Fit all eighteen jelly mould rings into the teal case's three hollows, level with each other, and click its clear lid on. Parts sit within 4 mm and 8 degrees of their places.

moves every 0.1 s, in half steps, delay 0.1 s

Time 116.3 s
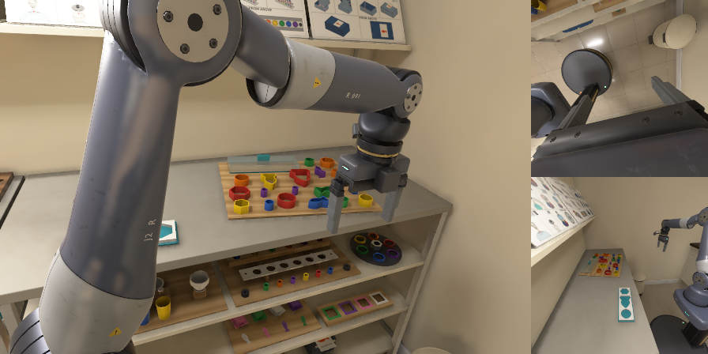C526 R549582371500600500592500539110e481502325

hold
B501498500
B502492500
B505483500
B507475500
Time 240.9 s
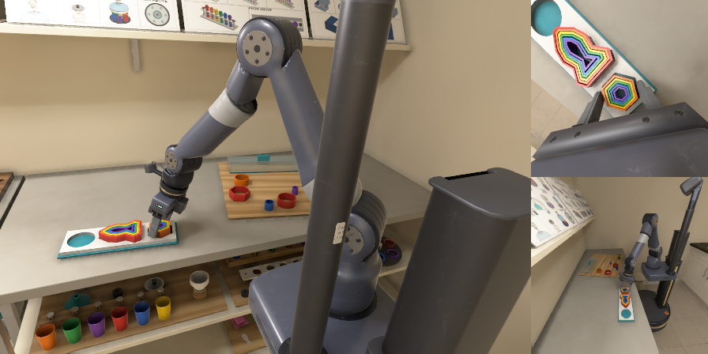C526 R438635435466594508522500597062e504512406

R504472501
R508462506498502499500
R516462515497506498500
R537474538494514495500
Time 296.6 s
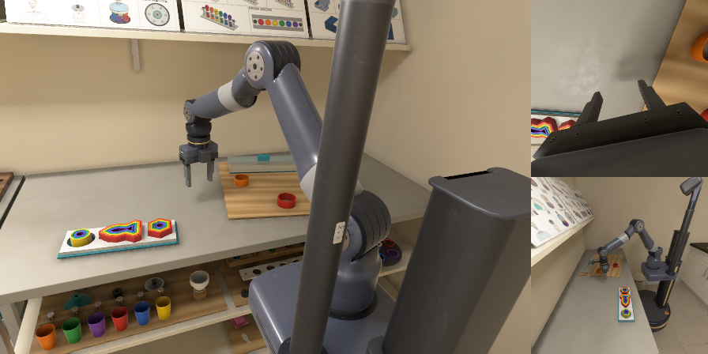C526 R459625487500600499579501561066e508523431

R597498594500524500500
R591500589500522500500
R582504577501520498500
R562512557501514498500
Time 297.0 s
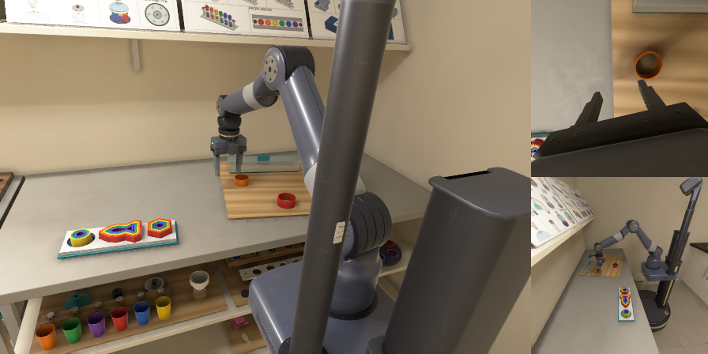C526 R480625507500600500589501546066e517526441

R538520536500508500500
R520520517502506501500
R508516503
R501508498501500498500
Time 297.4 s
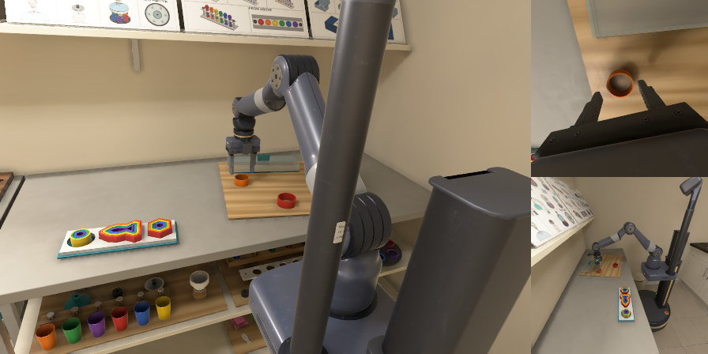C526 R489629516500600500592500539066e520530447

R500504500
hold
hold
hold
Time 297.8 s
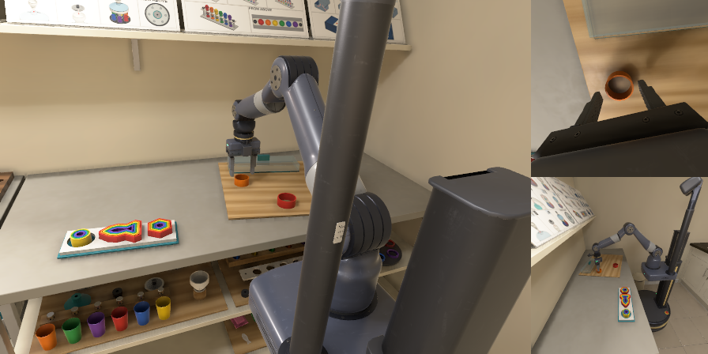C526 R489630516500600500592500539066e520531448

R501506498
R501516498500500500493
R501524498
R501524498
R501518498
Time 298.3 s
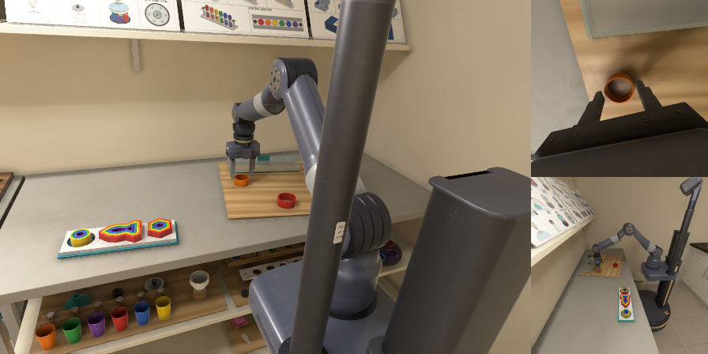C526 R489633516500600500592500539059e520532449

R501508498502500501485
R501502498
hold
hold
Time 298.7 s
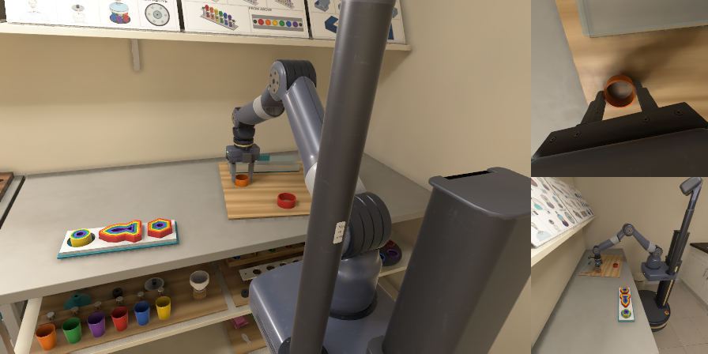C526 R489636516500600501592500539052e519533449

R501496498
R496482492500498500490
R488464483500496500500
R466450462500492500500
R443446439500486500500
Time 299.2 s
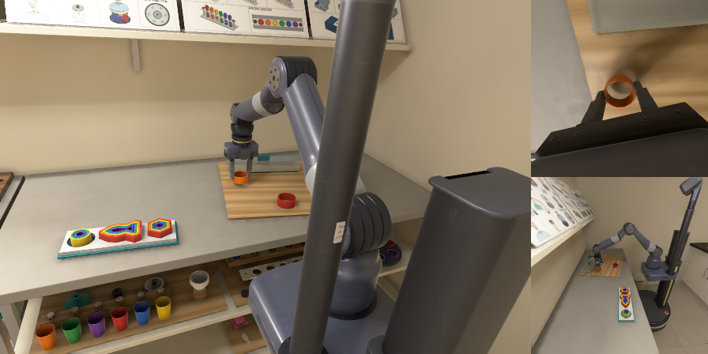C526 R487631514500600501591500541052e519531448

R420462420500480500500
R407482405499476502500
R400494400499474502500
R402496401500476500500
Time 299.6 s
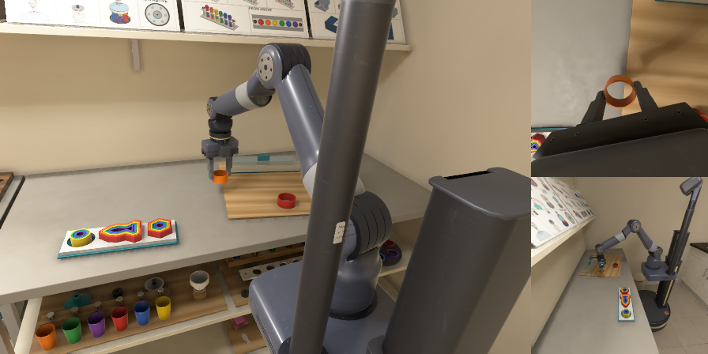C526 R469625496500600501584500554052e513524437

R399498398500476500500
R402500398499476502500
R403498399499474502500
R399498398500474500500
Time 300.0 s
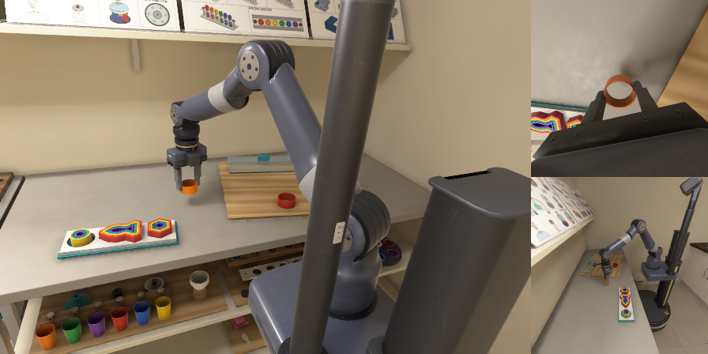C526 R447625474500600501572500569052e503523426

R402498401500476500500
R400500400499474502500
R402498398499474502500
R402498398500476500500
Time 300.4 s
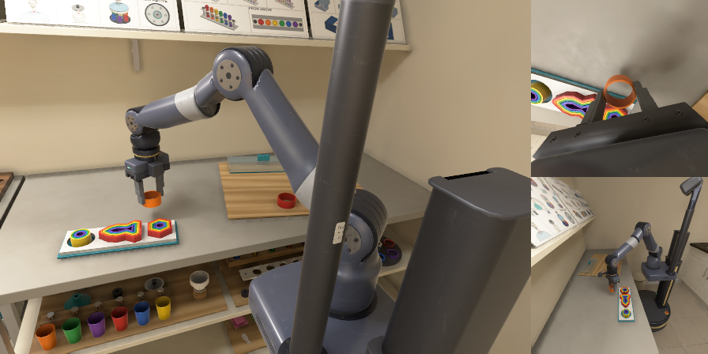C526 R425625453500600501558499582052e492526416

R400498400500476500500
R402498401499474502500
R412500411499478502500
R425504423499482502500
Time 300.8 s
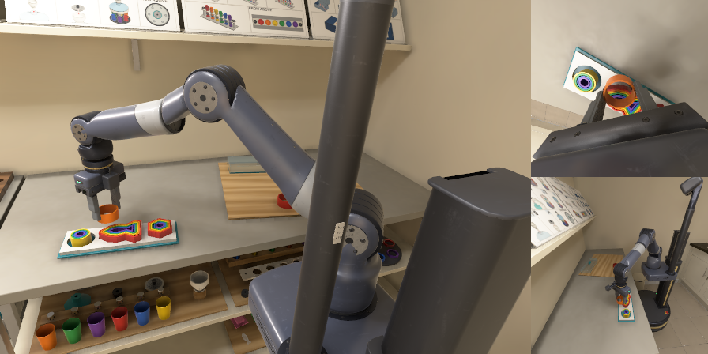C526 R403625431500600501541499591052e480534407

R448510446500486500500
R471512468500492500500
R488512486499496502500
R498508496
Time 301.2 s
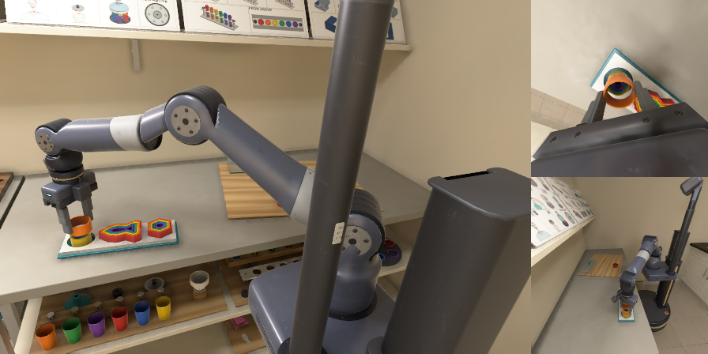C526 R393627421501600501534499594052e472544401

R502504501
hold
R503498500
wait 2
R503500500
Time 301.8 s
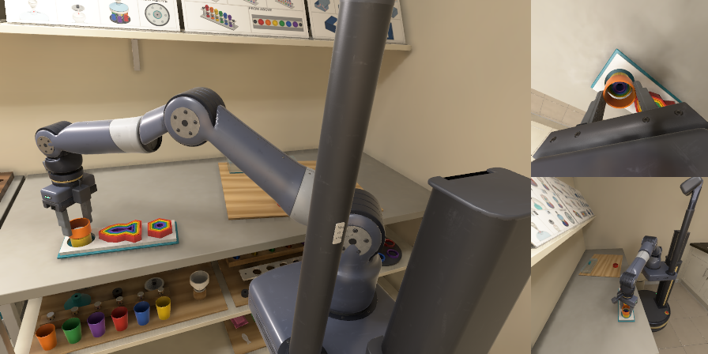C526 R392628421500600500533500594052e472544401

R504502498502500501500
R504506498
R503506500
R502508501
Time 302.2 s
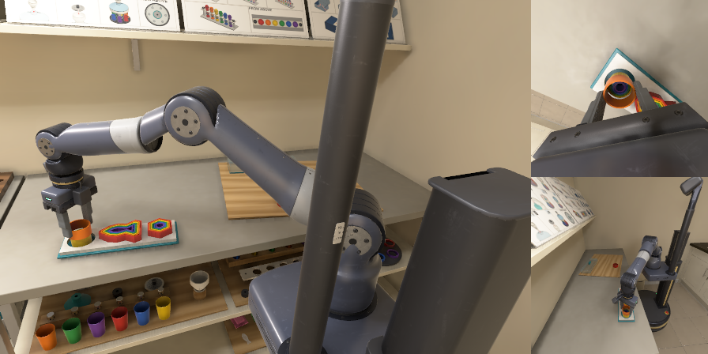C526 R393629421500600501533499594052e472544401

R502508501
R503508500
R503508500
R501508498
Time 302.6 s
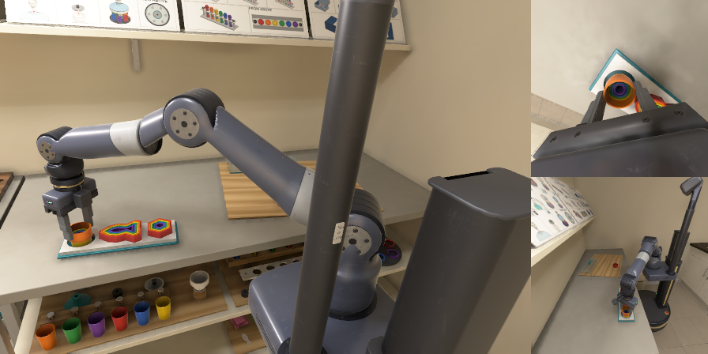C526 R393632421500600501533499594052e471545401

R501508498
R503508500
R503508500
R503508500
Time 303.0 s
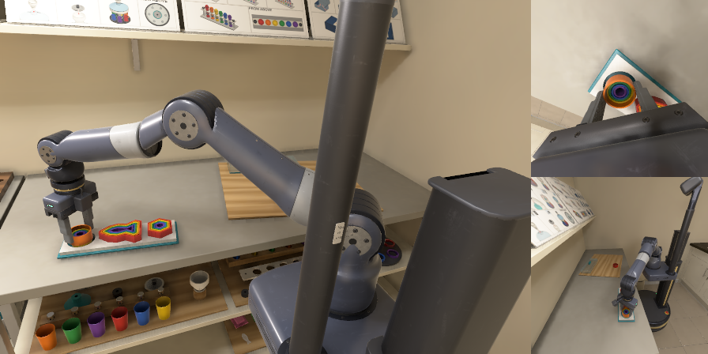C526 R393634421500600501533499594052e471546401

R503508500
R503508500
R502508501
hold
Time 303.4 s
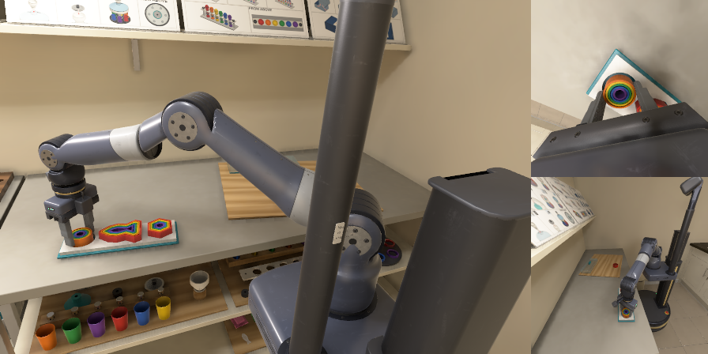C526 R393636421500600501533499594052e471547401

R503498500
hold
hold
hold
hold
